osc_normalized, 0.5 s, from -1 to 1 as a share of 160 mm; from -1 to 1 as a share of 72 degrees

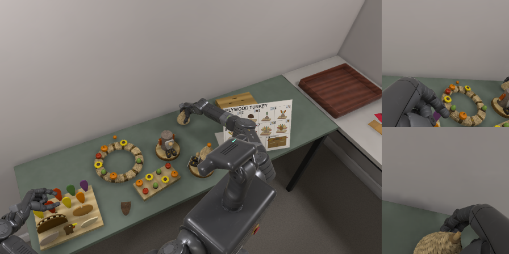R 616 -513 45, 16 20 -97, 80 -60 1, 61, tips 15 8 125, 24 84 126, 6 86 125, -10 41 57, -21 41 52. L 510 331 331, -28 -77 -57, -94 34 0, 17, tips 15 -25 124, 15 -70 126, 6 -44 74, -9 -40 66, -22 -39 60. Base. Camera -154 457 1374, 39 -53 -75, -75 -66 7

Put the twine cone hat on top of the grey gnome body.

[-0.076, 0.233, 0.412, 0.015, 0.084, 0.192, 0.03, 0.000, 0.000, 0.000, 0.000, 0.000, 0.000, 0.000, 0.000, 0.000, -0.005, 0.012, -0.012, 0.000, 0.000, 0.000, 0.000, 0.000, 0.000, 0.000, 0.000, 0.000, 0.65, 0.000, 0.000, 0.000, 0.000, 0.000, 0.000, 0.000, 0.000, 0.000, 0.000, 0.000, 0.000, 0.000, 0.000, 0.000, 0.000, 0.000, 0.000]
